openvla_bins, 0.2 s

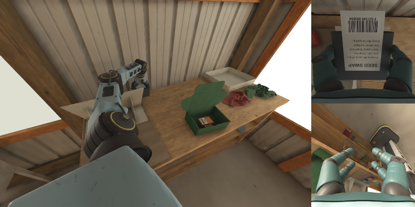R 447 294 212, -14 57 81, -46 68 -57, 40, tips 18 -28 131, 19 28 131, -19 28 131, -19 -28 131. L -125 -130 867, -11 56 82, 91 -28 31, 112, tips 19 66 130, 19 -69 129, -19 -73 126, -19 70 128. Base. Head 60 42. Camera 1477, 0 -74 -67

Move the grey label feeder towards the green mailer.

128 128 128 128 128 128 91 128 128 128 128 128 128 128 128 128 128 128 128 159 131 125 128 118 119 238 128 128 128 128 128 128 128 128 128 128 128 128 128 128 128 128 128
